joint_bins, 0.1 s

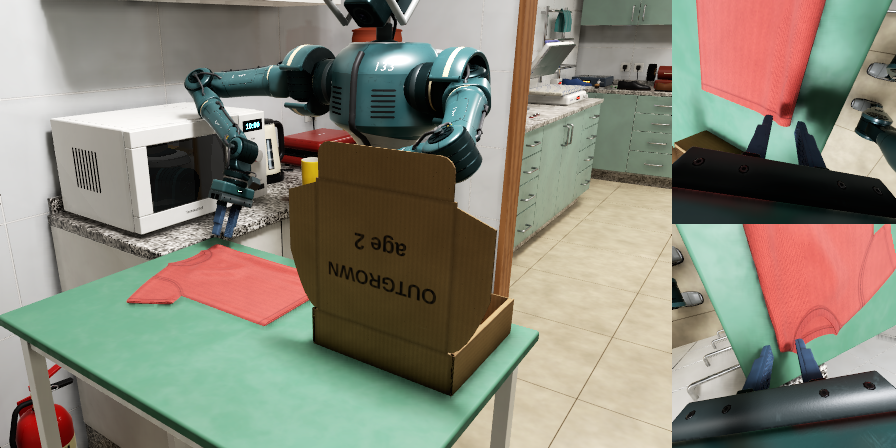R joints 82 76 -124 138 28 -60 -7, 325 -278 52, 41 0 -91, 91 1 41, 32. L joints 75 23 -114 129 38 -87 25, 323 58 52, 41 0 -91, -91 0 -41, 32. Torso joints 487. Base. Camera 1254 770 528, -76 -57 -32, -60 80 0

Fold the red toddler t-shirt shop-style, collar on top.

134 127 132 127 145 125 119 104 132 129 134 127 140 130 122 104 128 128 128 128
